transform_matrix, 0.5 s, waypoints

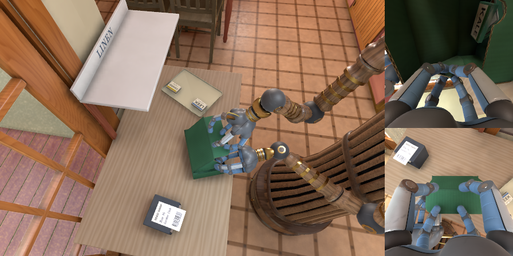R 637 31 249, 58 20 -79, -30 -85 -43, 74, tips 0 -47 179, 47 0 179, 0 47 179, -47 0 179. L 630 113 139, 94 29 -16, 9 -70 -71, 2, tips 0 11 178, 11 1 177, -1 -11 178, -13 0 178. Base. Camera 673 439 1079, 9 -47 -88, -99 -13 -3
right matrix: 0.758 -0.303 0.578 0.637 -0.490 -0.849 0.197 0.031 0.431 -0.433 -0.792 0.249; gripper: 0.074; thumb: 0.000 -0.047 0.179; index: 0.047 0.000 0.179; middle: 0.000 0.047 0.179; ring: -0.047 0.000 0.179
left matrix: 0.317 0.092 0.944 0.630 -0.658 -0.695 0.289 0.113 0.683 -0.713 -0.159 0.139; gripper: 0.002; thumb: 0.000 0.011 0.178; index: 0.011 0.001 0.177; middle: -0.001 -0.011 0.178; ring: -0.013 0.000 0.178
base: 0.000 0.000 0.000

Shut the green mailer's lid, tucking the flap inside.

right matrix: 0.751 -0.306 0.585 0.638 -0.496 -0.846 0.194 0.037 0.436 -0.436 -0.787 0.247; ring: -0.047 0.001 0.178
left matrix: 0.314 0.094 0.945 0.630 -0.660 -0.694 0.288 0.113 0.683 -0.714 -0.156 0.139; gripper: 0.000; thumb: -0.006 -0.010 0.163; index: -0.021 0.000 0.151; middle: 0.011 0.017 0.157; ring: 0.013 0.003 0.161
